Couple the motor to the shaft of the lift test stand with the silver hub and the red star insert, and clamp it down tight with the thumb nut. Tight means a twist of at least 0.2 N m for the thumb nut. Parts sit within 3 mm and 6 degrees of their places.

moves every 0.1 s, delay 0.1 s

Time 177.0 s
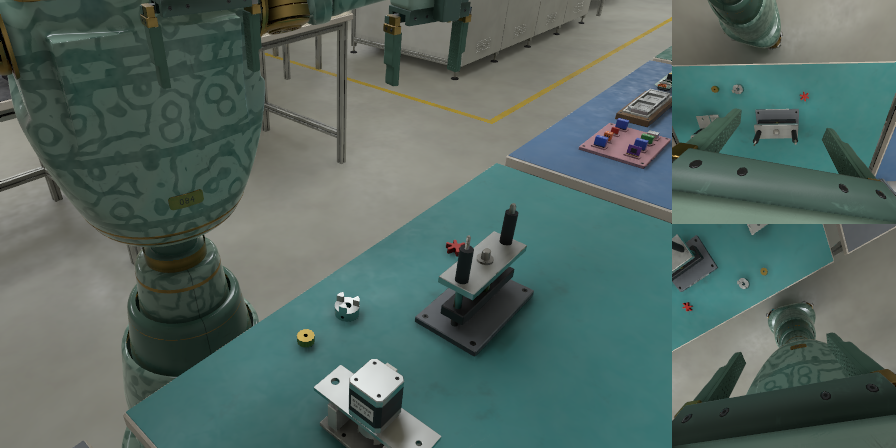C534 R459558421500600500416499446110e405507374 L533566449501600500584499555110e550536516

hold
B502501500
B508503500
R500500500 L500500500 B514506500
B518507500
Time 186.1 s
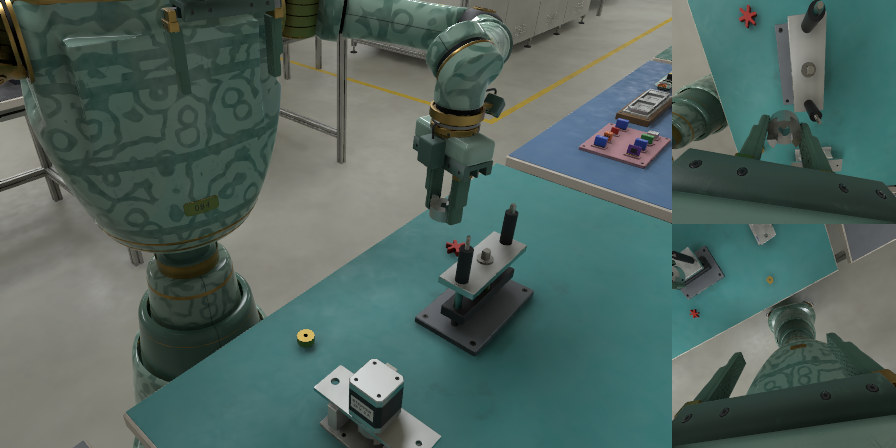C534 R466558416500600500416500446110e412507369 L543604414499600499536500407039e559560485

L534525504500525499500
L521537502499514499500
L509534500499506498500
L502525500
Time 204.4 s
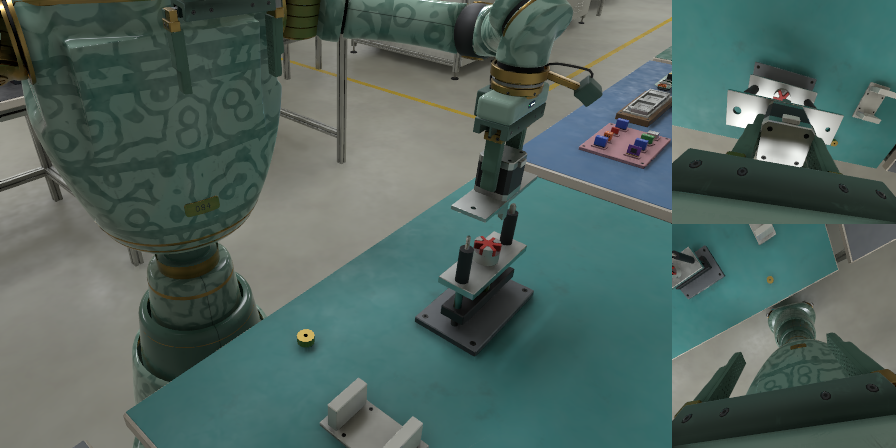C534 R467558416499600500416499446110e412508369 L557597416499600500433499426050e559562487

L500509501500500499500
hold
hold
hold
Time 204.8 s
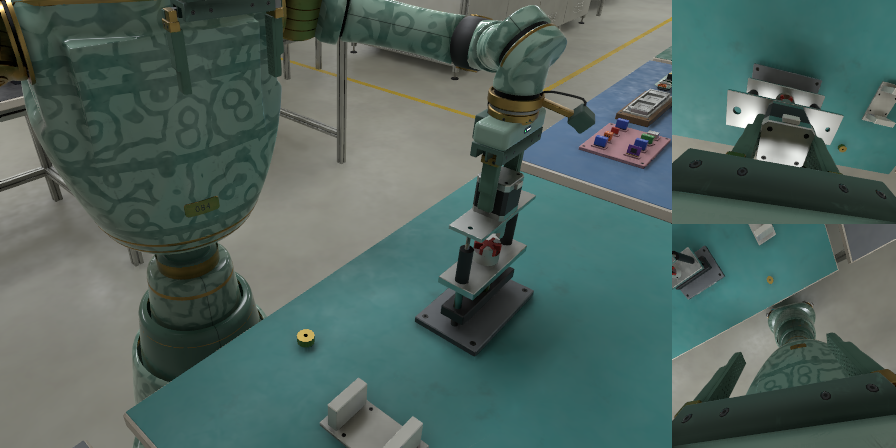C534 R466558416499600500416499446110e412508369 L557601416500600500433500426050e559564487

L499498500
L499500499
L499502499
L499502500
L499504501
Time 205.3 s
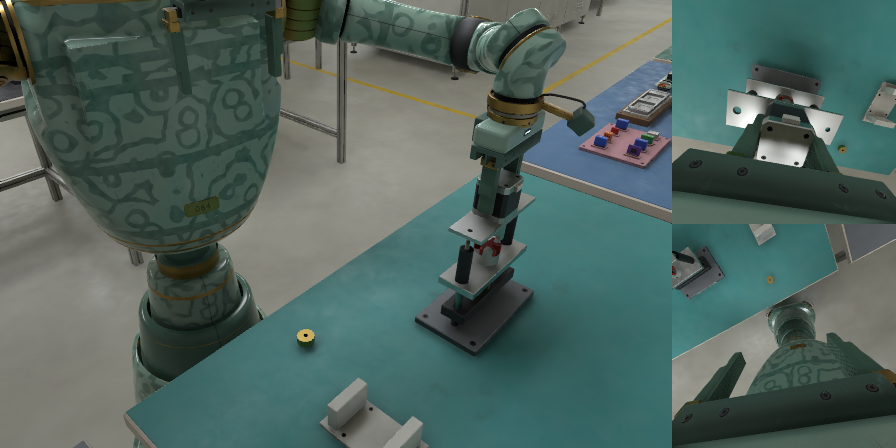C534 R466558416499600500416499446110e412508369 L557603416500600500433500426050e558565487

L499505501
L499507501
L499507499e497509499
L499506500e497509499
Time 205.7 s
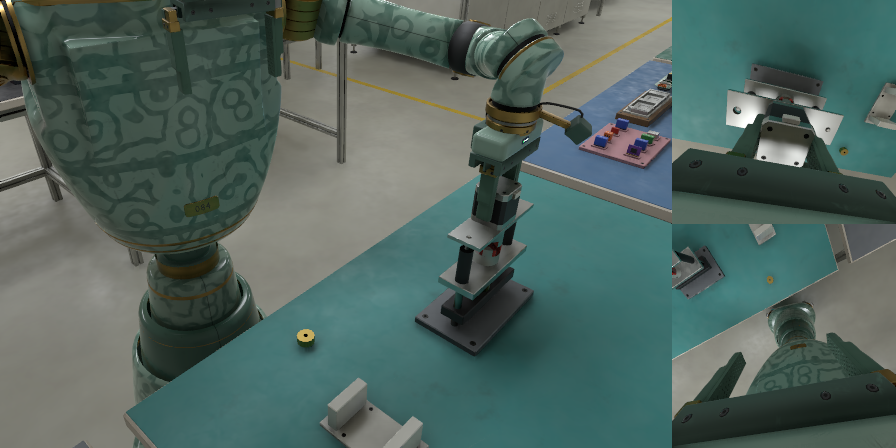C534 R466558416499600500416499446110e412507369 L557606416500600500433500426050e558568487

L499505500e498506500
L499503500e500502500
hold
hold
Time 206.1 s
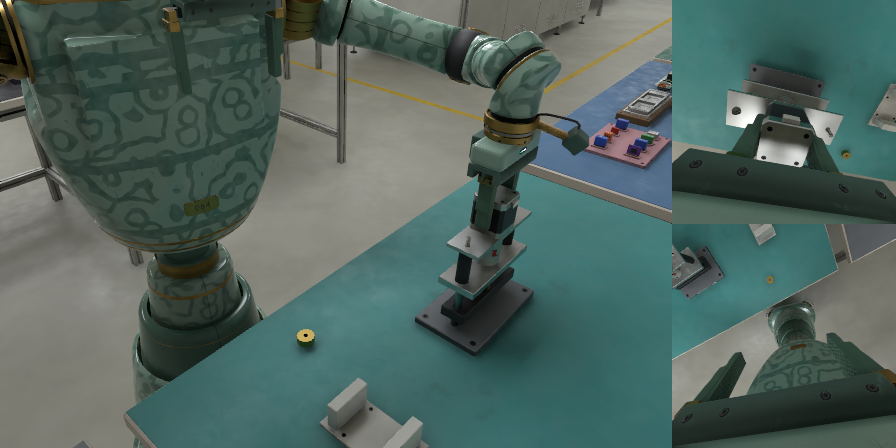C534 R466558416499600500416499446110e412508369 L557609416500600500433500426050e557569487

hold
L499501500500500500512
hold
hold
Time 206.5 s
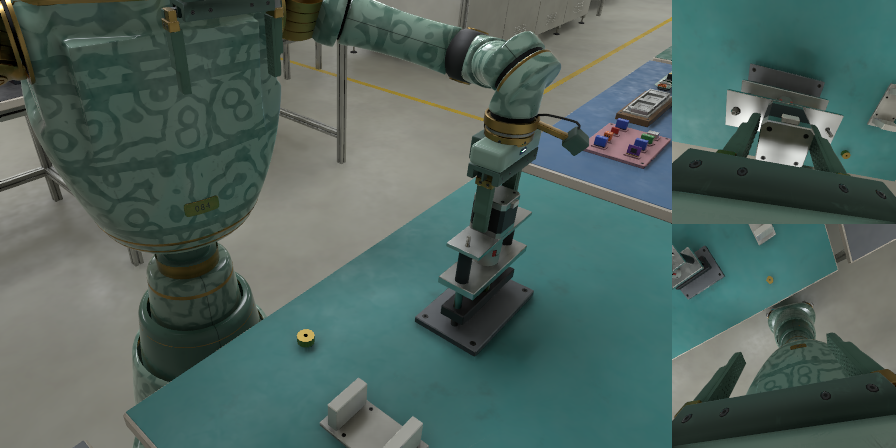C534 R466558416499600500416499446110e412508369 L557609416500600500433500426062e557569487

hold
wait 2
L500490501
L499479501
L497466500500498500500
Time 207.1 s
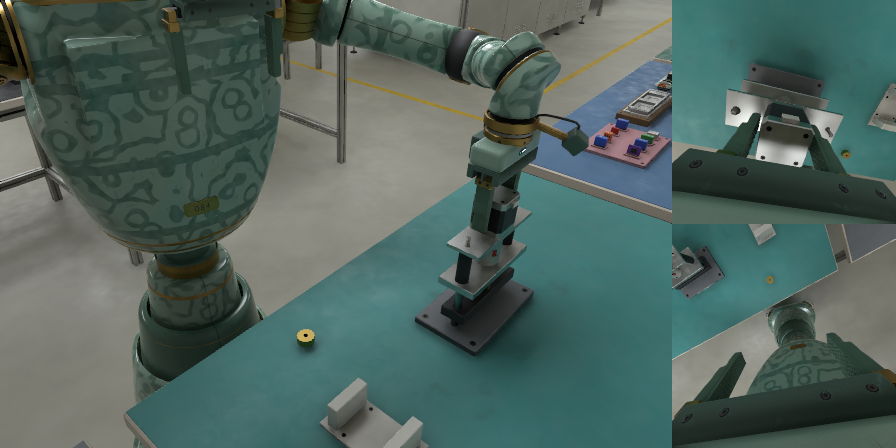C534 R466558416499600500416499446110e412508369 L557608416500600500433500426062e557569487

L491459498500494500497
L477468494500483500500
L462485490501471500500
L455505488501466501500
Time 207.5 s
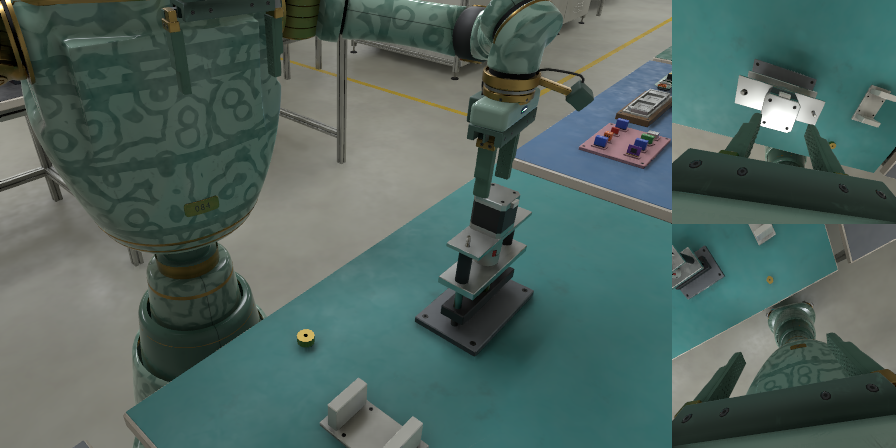C534 R466558416499600500416499446110e412508369 L550593414500600500447500415059e559557483

L454518487500465500500
L454525487500465500500
L454525487500464501496
L454525487500464501500
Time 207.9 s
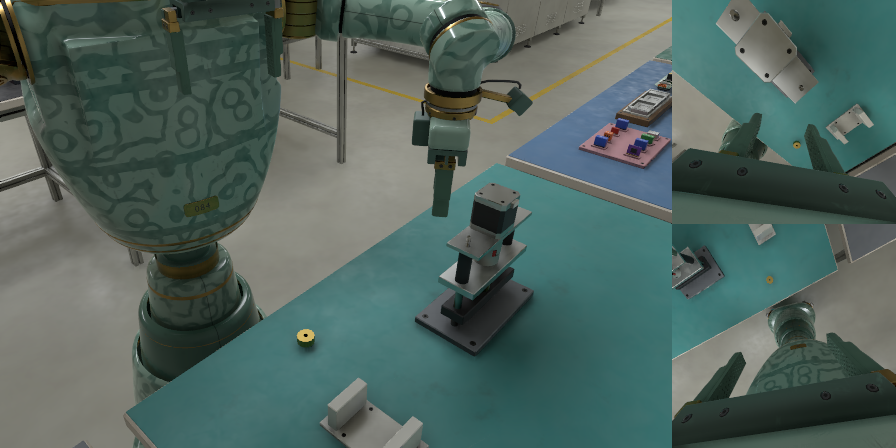C534 R466558416499600500416499446110e412508369 L530601409501600501495501400059e557557473

L454525487500465500500
L454525487499465500500e487510470
L454525487499465500497e485511469
L455527488500466500500e483511468
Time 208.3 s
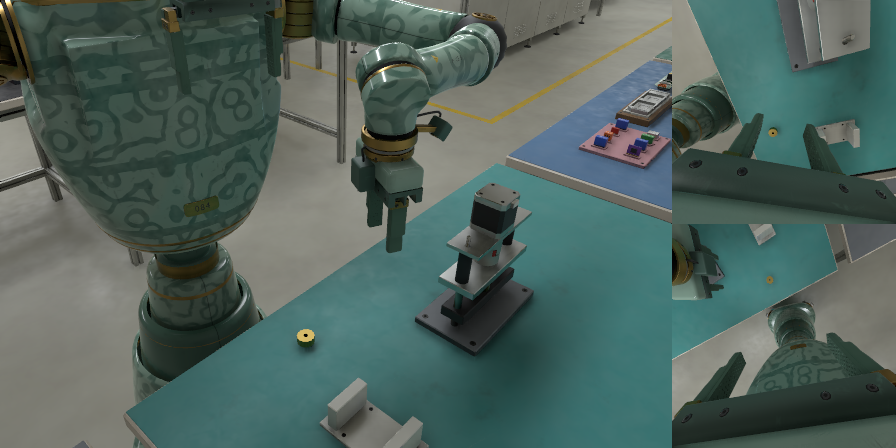C534 R466558416499600500416499446110e412507369 L511611403500600500546500411052e552560460

L457528488500467500500
L461533488499470500500
L467538490499474500500
L476543494499481501500
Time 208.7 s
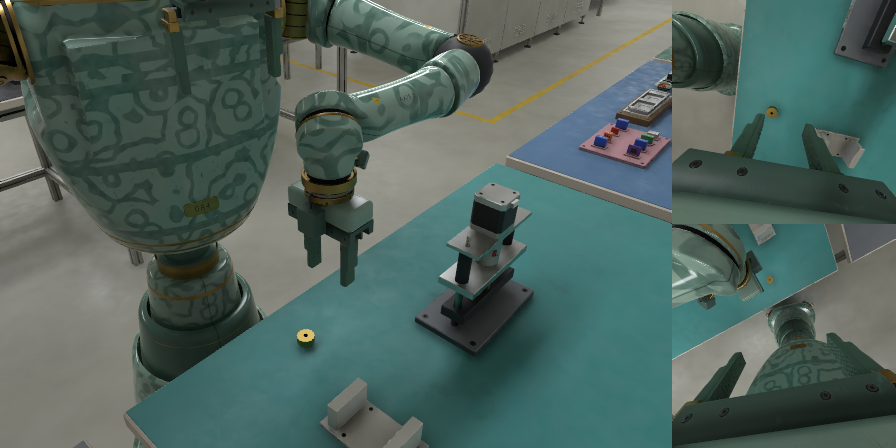C534 R466558416499600500416499446110e412508369 L493625398501600501581500441052e543567448

L486543496499489501500
L494536498499495500500
L498525499
L500512500
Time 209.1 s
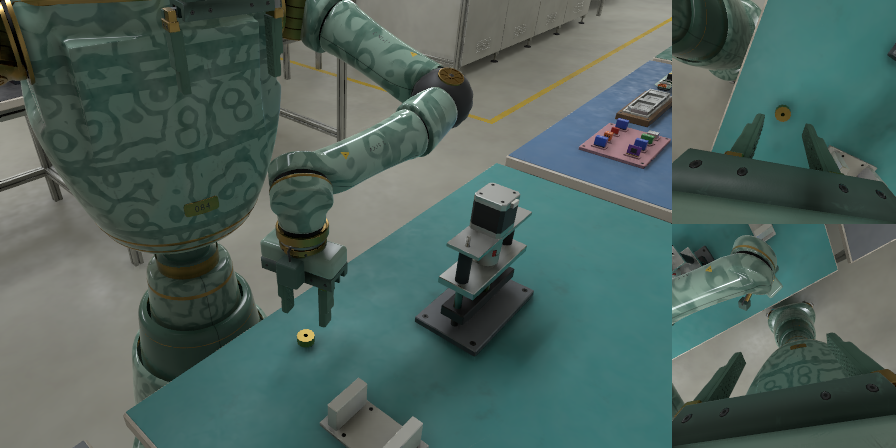C534 R466558416499600500416499446110e412508369 L487641397500600501589500454052e539576447

L500504500
hold
hold
L499508500500500500492
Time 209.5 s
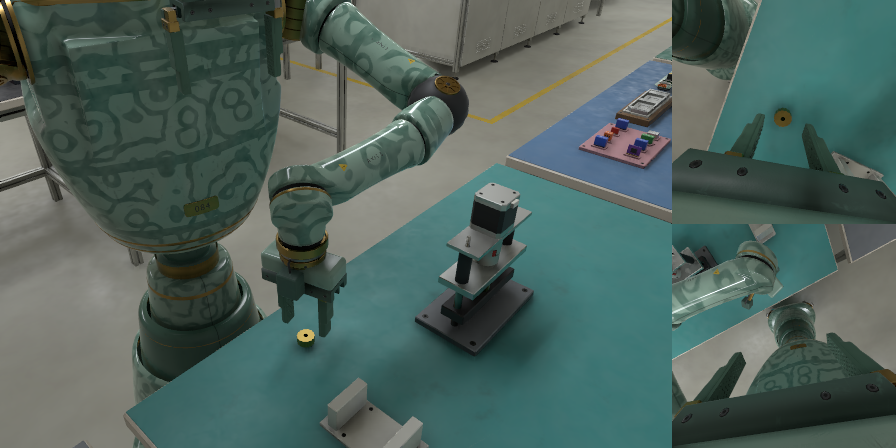C534 R466558416499600500416499446110e412508369 L487643397500600500589500454052e539577447

L498518500
L498521500499500501500
L499518500
L500510500
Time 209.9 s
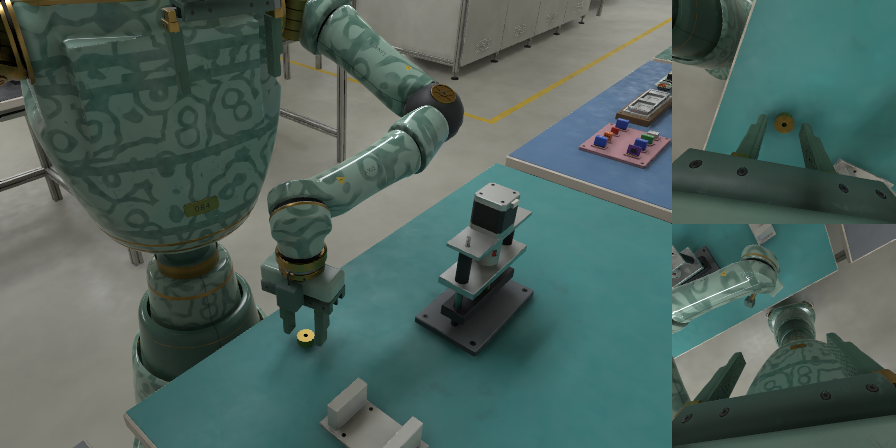C534 R466558416499600500416499446110e412508369 L487650396499600500589501454044e537582449

hold
hold
L500499501500500500460
L500500501500500500460
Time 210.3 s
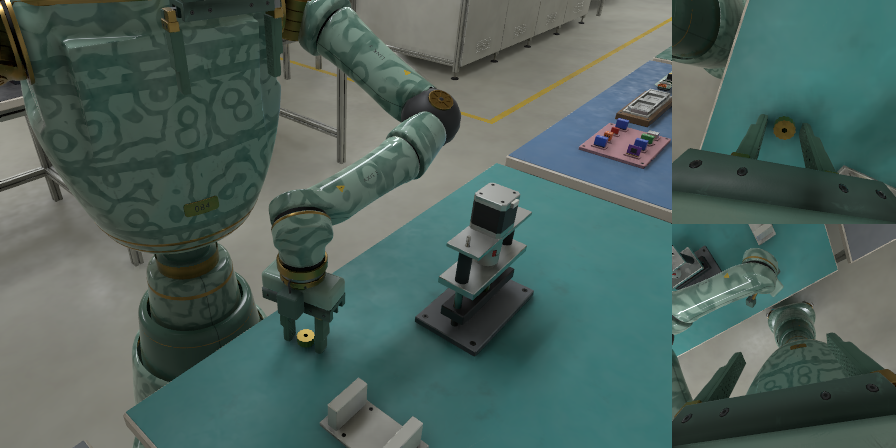C534 R466558416499600500416499446110e412508369 L487652396499600500589501454042e537582449

L500500500500500500460
L500500500500500500490
L500500500500500500490
L500500500500500500490
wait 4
L500491500
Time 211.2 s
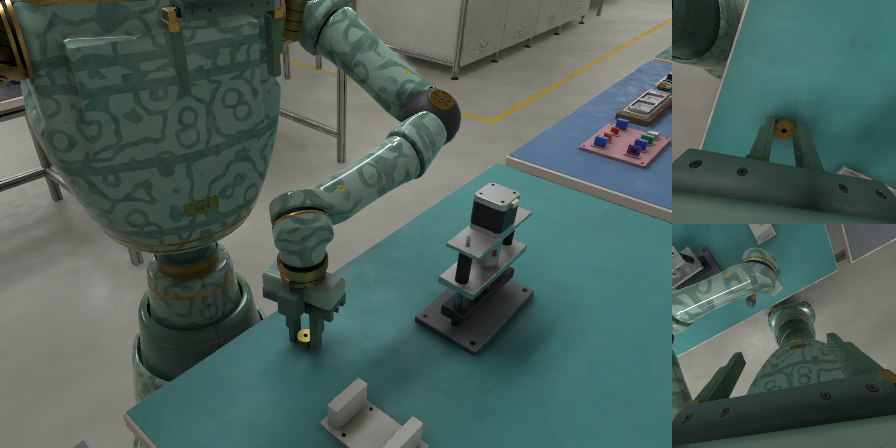C534 R466558416499600500416499446110e412508369 L487652397499600500589501454025e537582449

L501480500500498500500e504491499
L508469502500490500500e510483501
L516463503500481500500e516476505
L527462504501471500500
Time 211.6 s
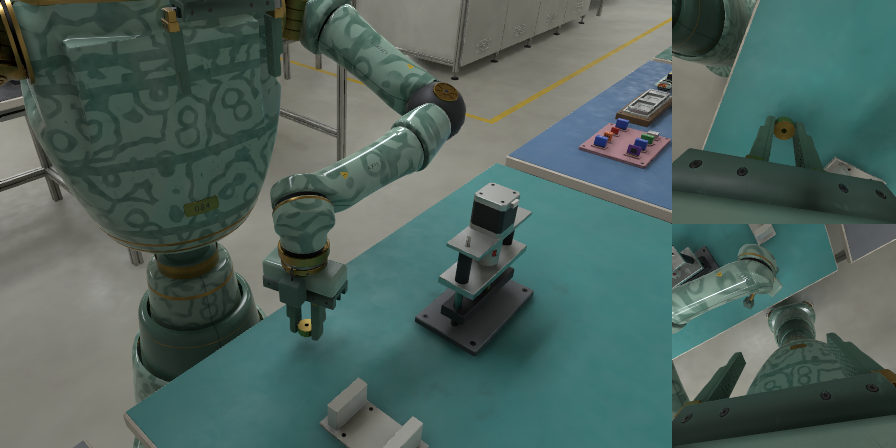C534 R466558416499600500416500446110e412508369 L489642397499600499593500463025e541576450

L534465505501464500500
L537468506501460500500
L537469506501459500500
L538468505501458500500
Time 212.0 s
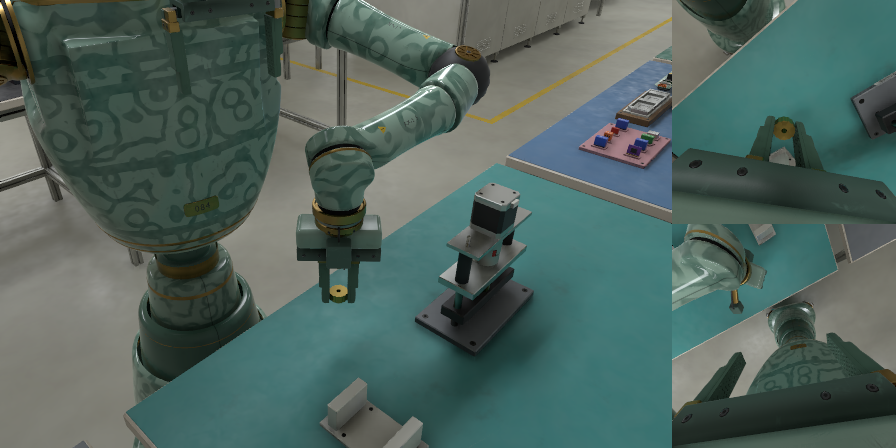C534 R466558416499600500416500446110e412508369 L504628399499600500599501514025e550563457

L538468505500459500500
L537469506500460500500
L537469506500459500500
L537468505500459500500
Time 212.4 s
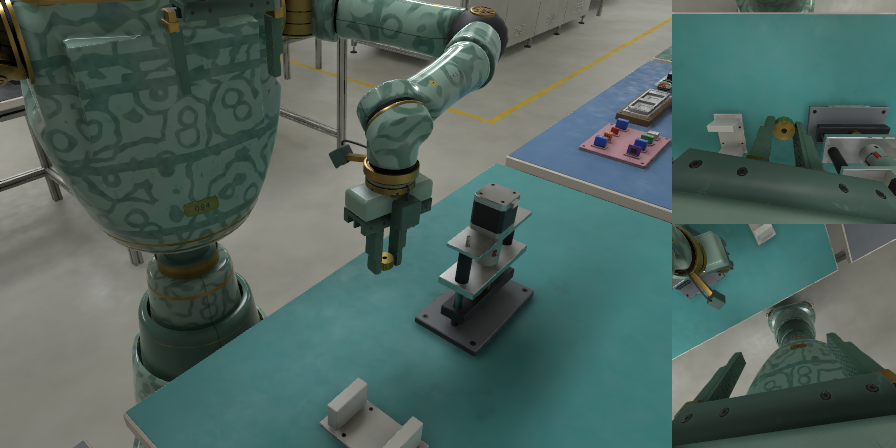C534 R466558416499600500416500446110e412508369 L518617400499600500578501562025e554554464

L537468505501460500500
L537469505501460500500
L536472505500460500500
L533487505500464499500
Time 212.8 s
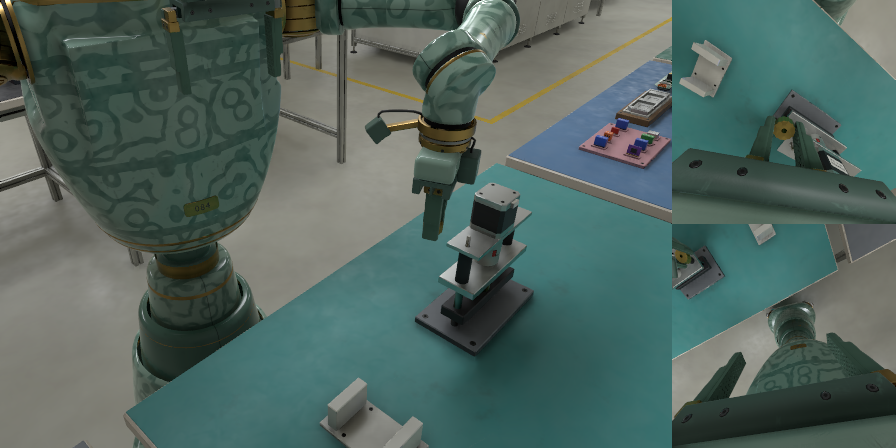C534 R466558416499600500416499446110e412508369 L536602403499600500522500598025e558542473

L527502504500470499500
L516513502500482500500
L506517501
L501511500
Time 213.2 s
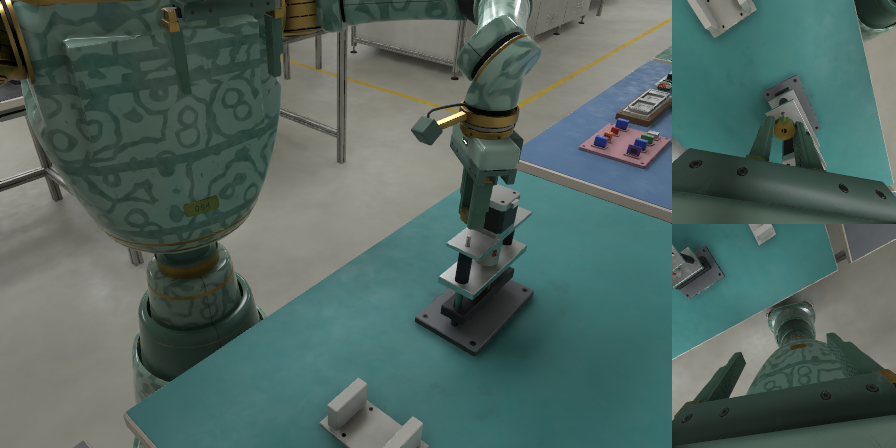C534 R466558416499600500416499446110e412508369 L546603404499600500486500599025e558543476

hold
L499499500
hold
hold
L499501500501500499500
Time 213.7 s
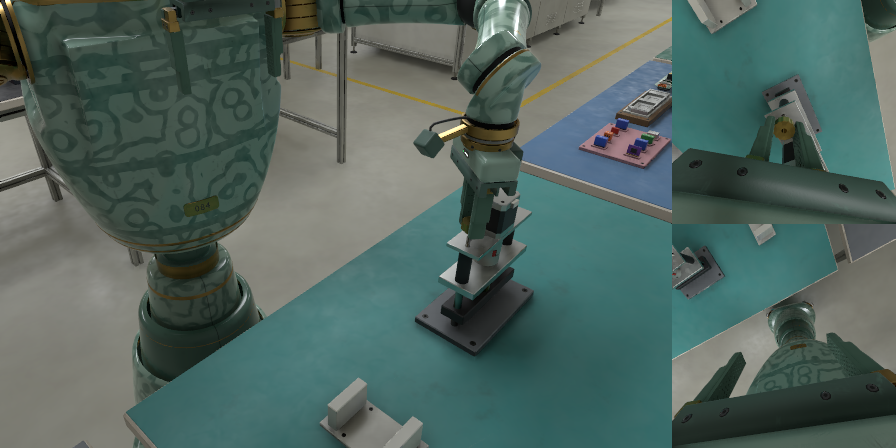C534 R466558416499600500416499446110e412508369 L546605404499600500486500599025e558543476

L498502500501501499500
L498503500
L499505500
L500506500
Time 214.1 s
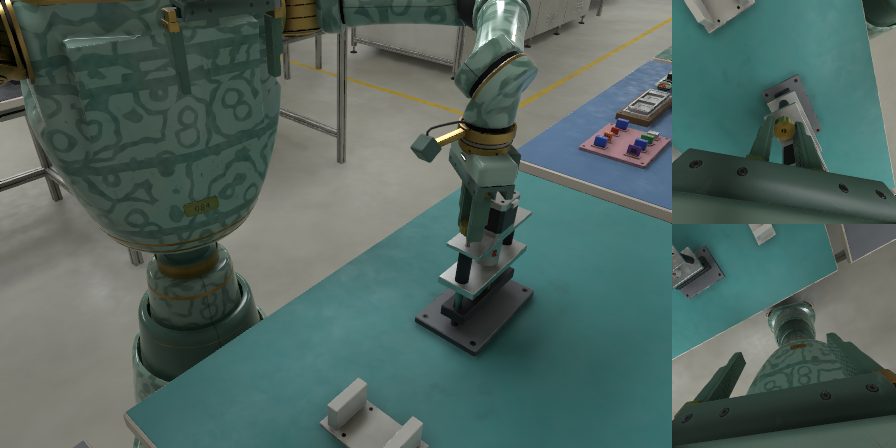C534 R466558416499600500416499446110e412508369 L545607404500600501487499599025e558544475

L500507500
L499508500e500508499
L499507500
hold
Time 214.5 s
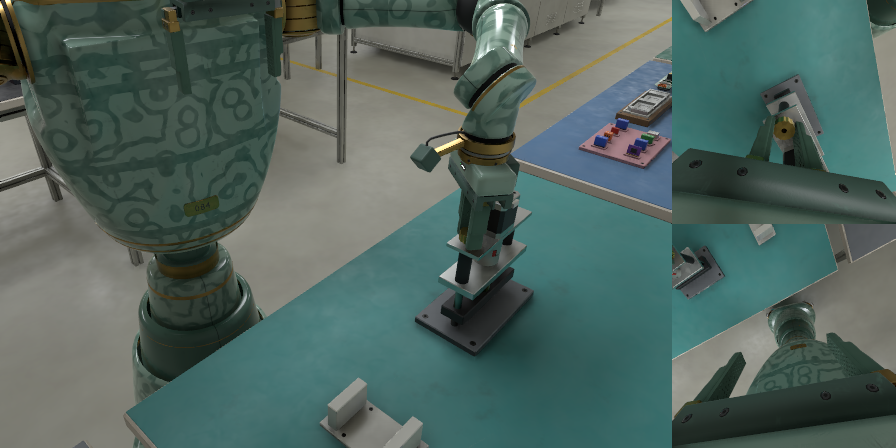C534 R466558416499600500416499446110e412507369 L545610404500600501487499599025e558546475

hold
hold
L499501500500523500500
L499501499500546500500
L499501499500555500500
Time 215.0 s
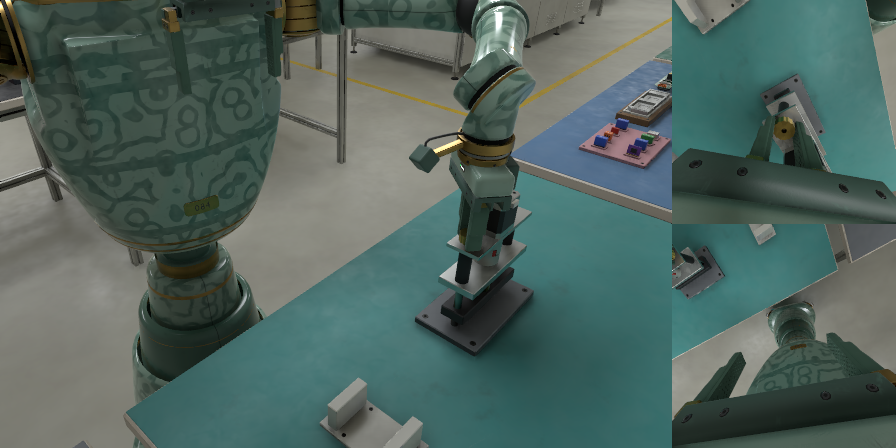C534 R466558416499600500416499446110e412507369 L545610404501600501509499600025e558548475

L499501500500556500500
L499501500501556500500
L499501500501557500500
L499501500501557500500
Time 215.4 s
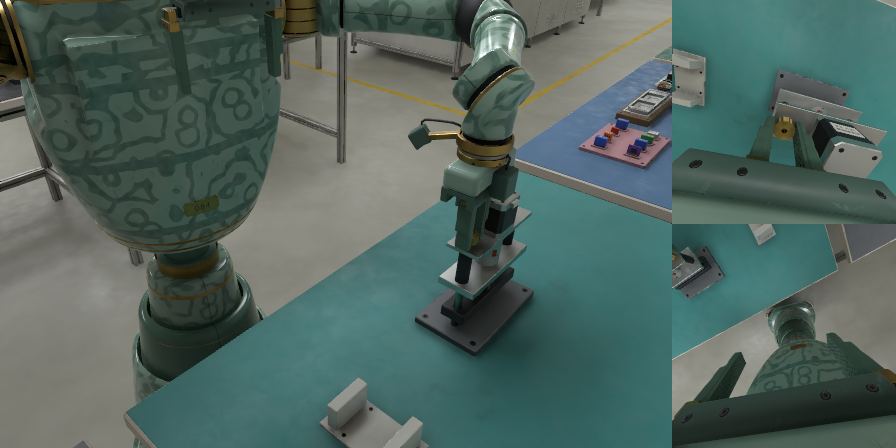C534 R466558416499600500416499446110e412507369 L545610404501600500578499562025e558552475

L499501500501557500500
L499500500501556500500
L499500500501556500500
L499500500501557500500
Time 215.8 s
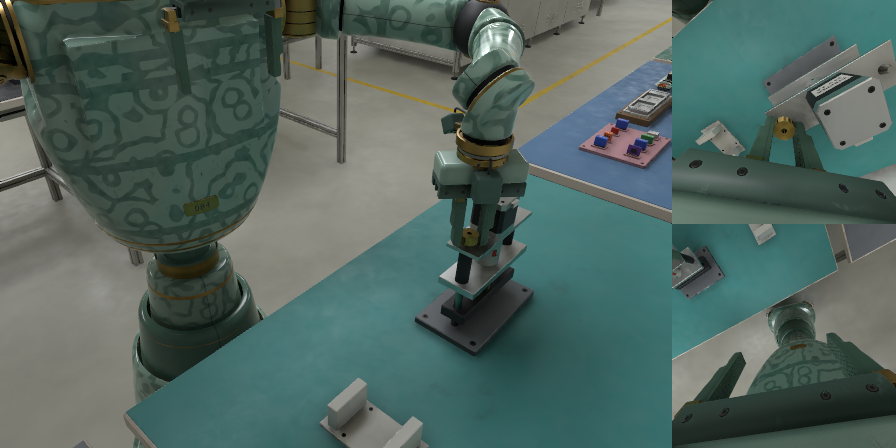C534 R466558416499600500416499446110e412507369 L545610404500600500599500485025e558556475

L499500500501556500500
L499500500501556500500
L500500500501556500500
L500500499501556500500
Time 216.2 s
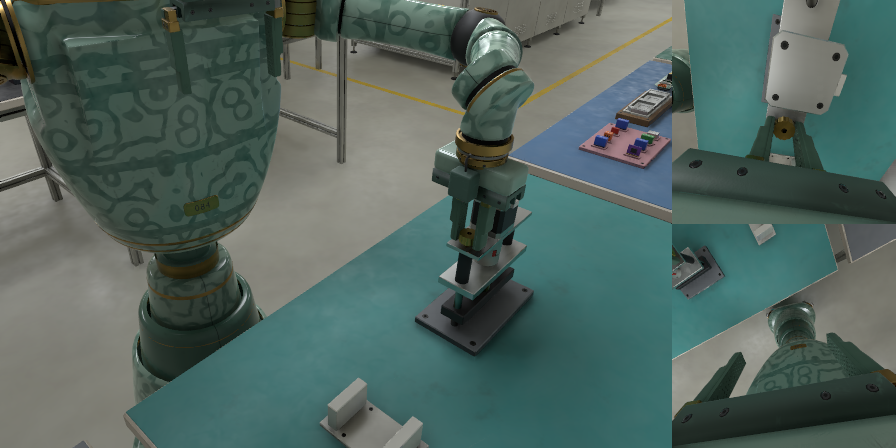C534 R466558416499600500416499446110e412507369 L545610404501600501555500417025e557560475

L500500499501555500500
L500500499501555500500e497514498
L500500499501556500500
L500500499501556500500
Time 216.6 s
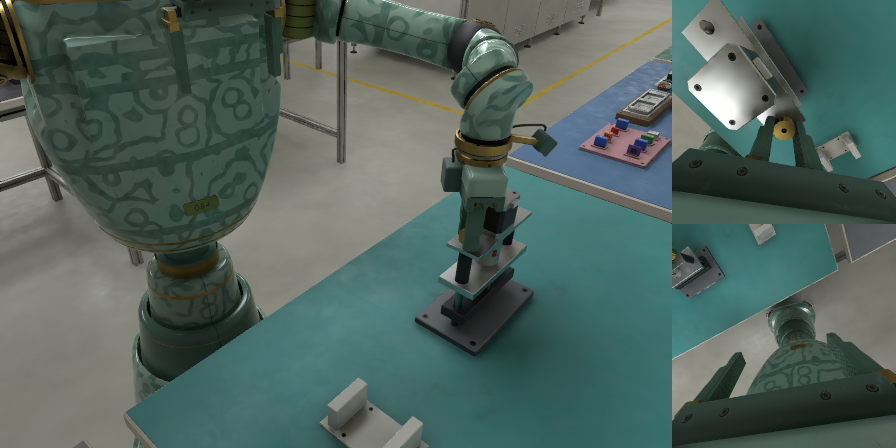C534 R466558416499600500416499446110e412508369 L545611404501600501477501403025e556566475

L499500499501556500500
L499500498501556500500
L499499498501556500500
L499499498501556500500
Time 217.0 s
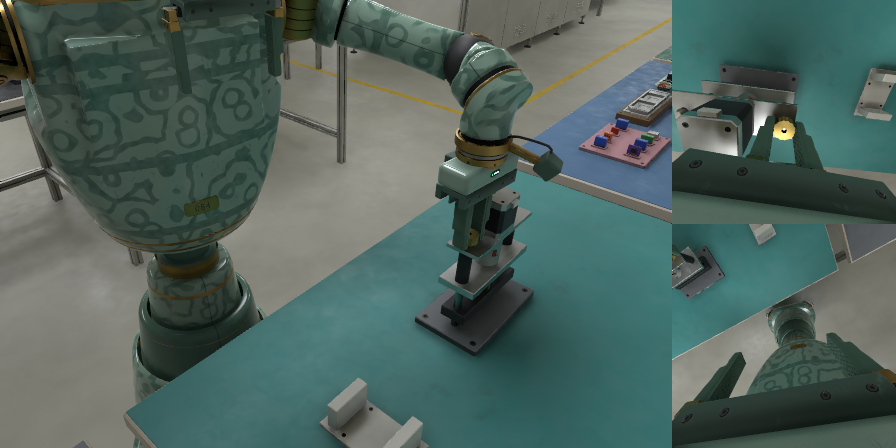C534 R466558416499600500416499446110e412508369 L545611404501600500413501450025e555570474

L499499498501556500500e493515495
L499499498501556500500
L499499498500552500500
L498499498500533500500
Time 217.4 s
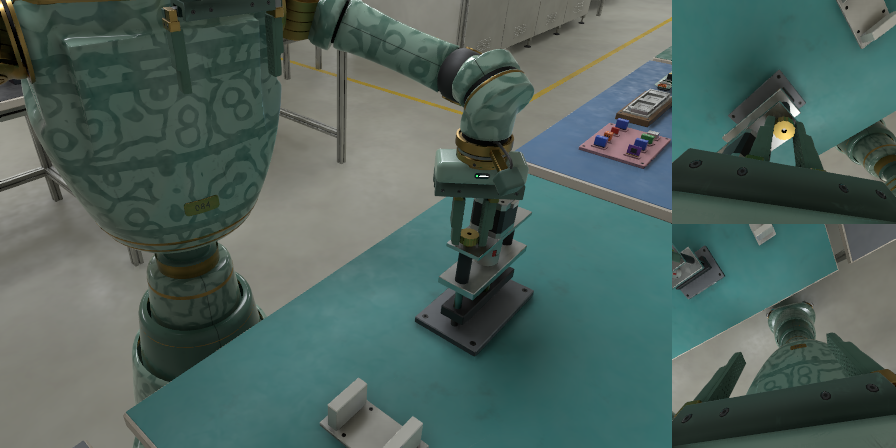C534 R466558416499600500416499446110e412507369 L546611404501600501404500529025e552576473

hold
L498499498500502500500
hold
L498499498500500500511
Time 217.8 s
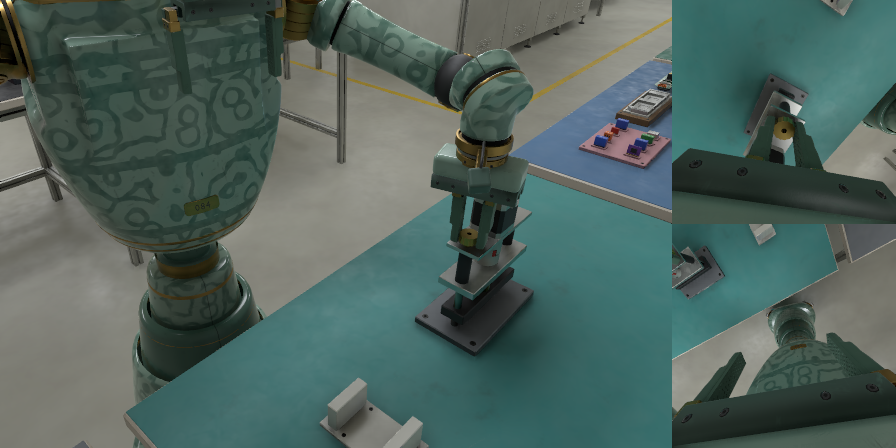C534 R466558416499600500416499446110e412507369 L546611404501600501412500548025e552576473

hold
hold
hold
L500500501500496500500
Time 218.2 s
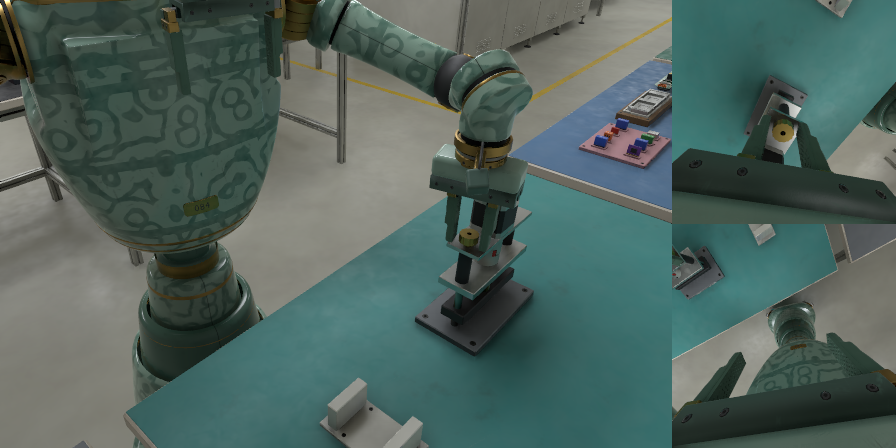C534 R466558416499600500416499446110e412507369 L545611403501600501412500548036e552576472

L500500500499478500500
L500500500499458500500
L500499501499448500500
L500499501500446500500e505489502
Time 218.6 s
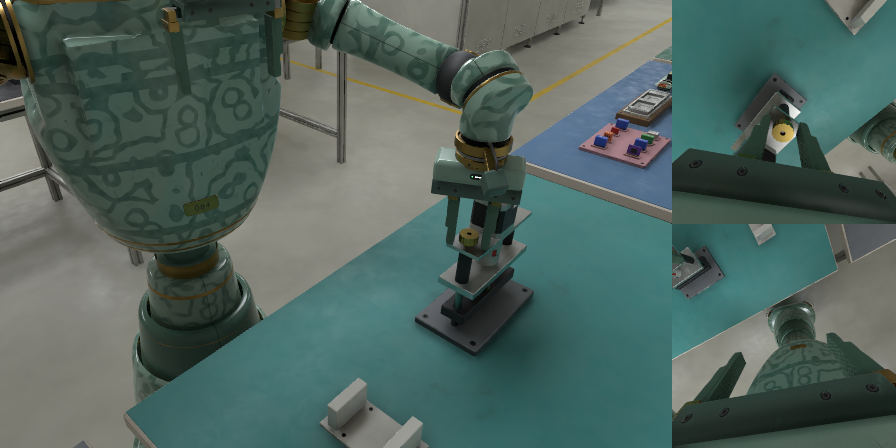C534 R466558416499600500416499446110e412507369 L545611404500600501400500509036e554572473

L500499500500445500500
L500499500499446499500
L500499501499446499500
L499500501499446500500
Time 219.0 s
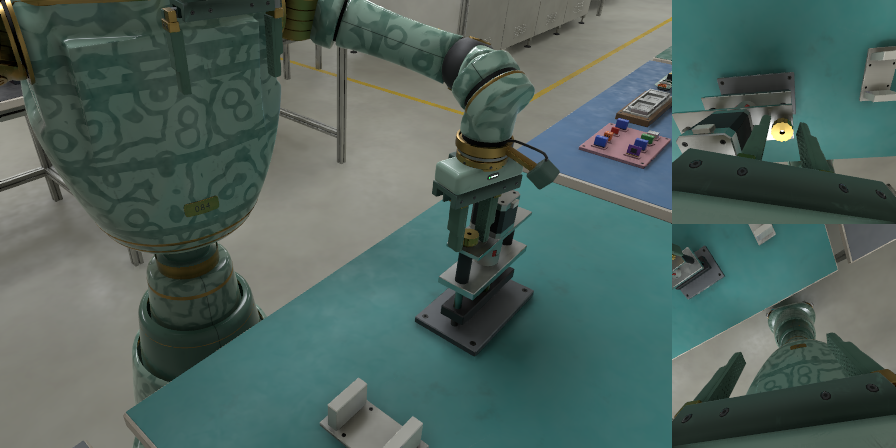C534 R466558416499600500416499446110e412508369 L545611403501600501418501442036e555569474

L500499500500446500500
L500499500500446500500
L500499501499446500500
L499500501499446500500
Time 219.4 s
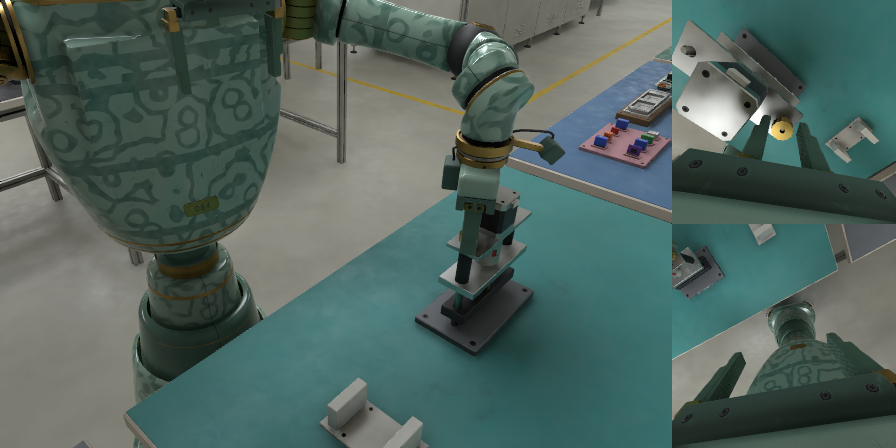C534 R466558416499600500416499446110e412508369 L545611404501600501495501400036e557562475

L499500501500446500500
L500499500500446500500
L500499500500446500500e501493500
L500499501500446500500
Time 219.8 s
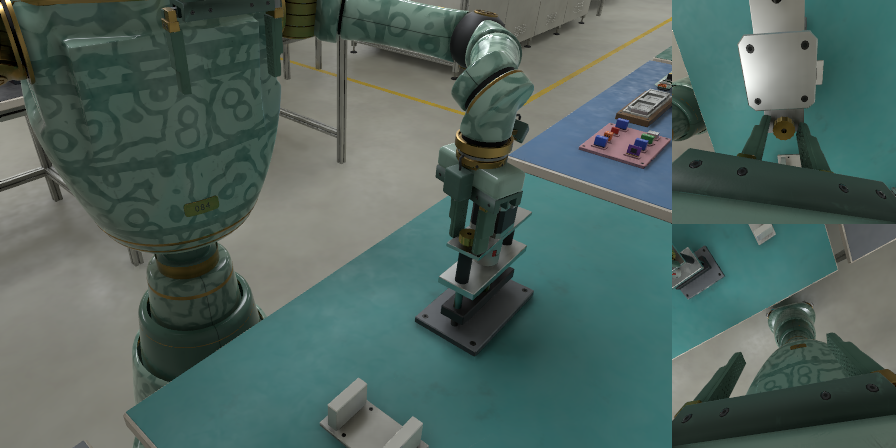C534 R466558416499600500416499446110e412508369 L545611404501600501568500426036e558558475

L500499501499446499500
L500500500499446499500
L499500500500446500500
L499499500500446500500
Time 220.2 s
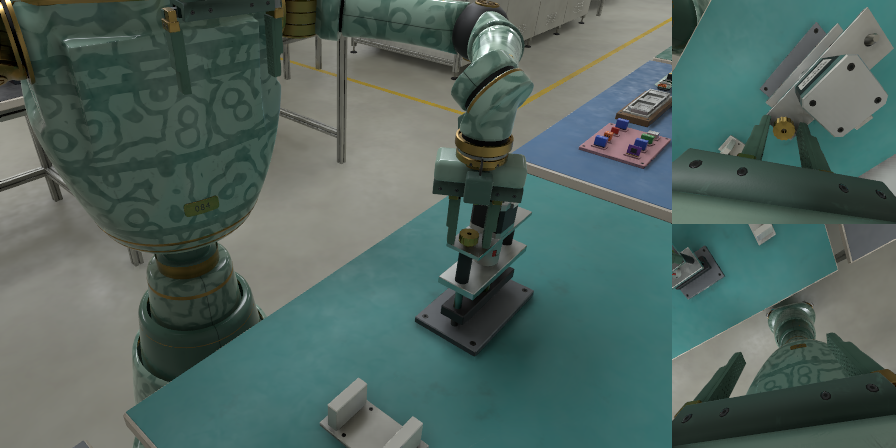C534 R466558416499600500416499446110e412508369 L545611404501600501600499497036e558554475

L499499500499446500500
L500499501499447500500
L500500501500446500500
L500500500500446500500
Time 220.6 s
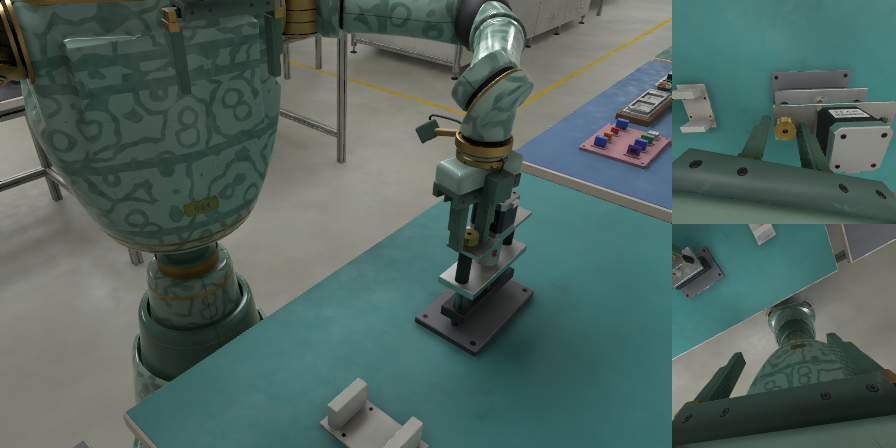C534 R466558416499600500416499446110e412508369 L545611404501600501572499569036e558550475

L499499500499446500500
L499499500499449500500
L500500501500468500500
hold
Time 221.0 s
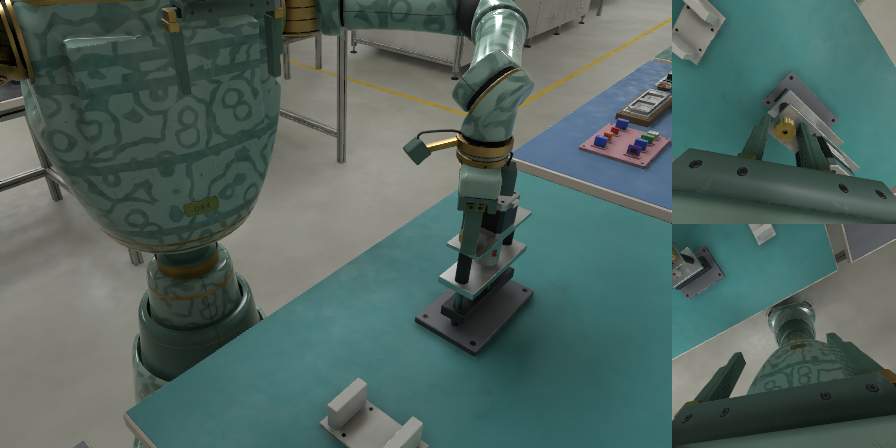C534 R466558416499600500416499446110e412508369 L545611404501600501506499600036e558547475

L500499500
hold
L499499500500500500464
hold
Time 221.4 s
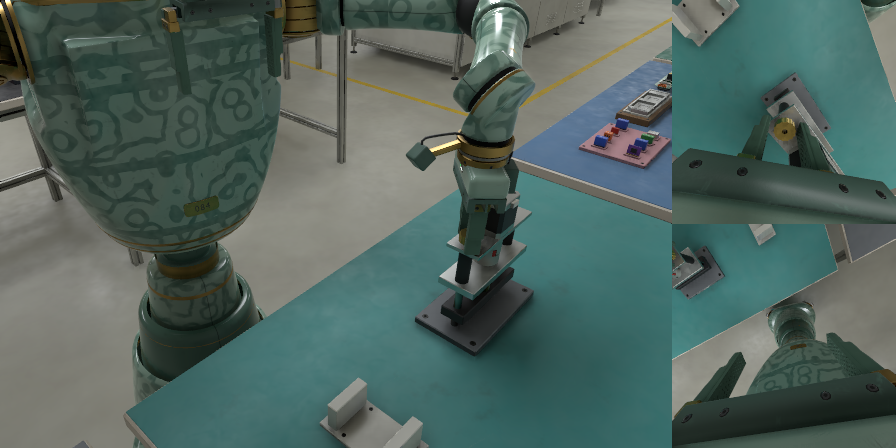C534 R466558416499600500416499446110e412508369 L545611404500600501502499600026e558547475

hold
hold
L500499500499504500500
L500499500499522500500
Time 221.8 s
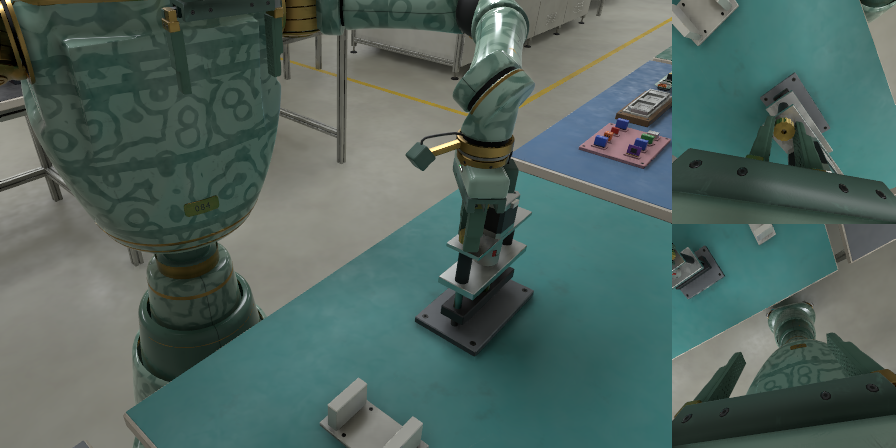C534 R466558416499600500416499446110e412508369 L545611404500600501504499600025e558547475

L500499500500542500500
L500499499500553500500
L499499499500554500500
L499499499500554500500
